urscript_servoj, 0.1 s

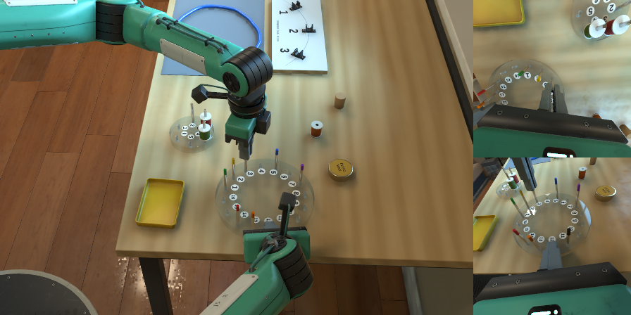R joints 75 27 -93 72 -51 45 -68, 690 -3 35, 2 79 -61, 100 -2 0, 0. L joints 70 30 -68 84 71 -99 24, 662 167 70, 0 0 -100, 43 90 -1, 5. Torso joints 546. Camera 575 -606 918, 6 67 -74, 100 -9 0
servoj([1.3126, 0.4750, -1.6222, 1.2636, -0.8875, 0.7796, -1.1926]) # right
rq_move(255) # right
servoj([1.2147, 0.5236, -1.1914, 1.4714, 1.2444, -1.7219, 0.4177]) # left
rq_move(243) # left
set_torso([0.546])

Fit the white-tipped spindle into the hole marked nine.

servoj([1.3110, 0.4699, -1.6295, 1.2571, -0.8936, 0.7785, -1.1903]) # right
servoj([1.2154, 0.5224, -1.1914, 1.4685, 1.2447, -1.7220, 0.4161]) # left
rq_move(255) # left
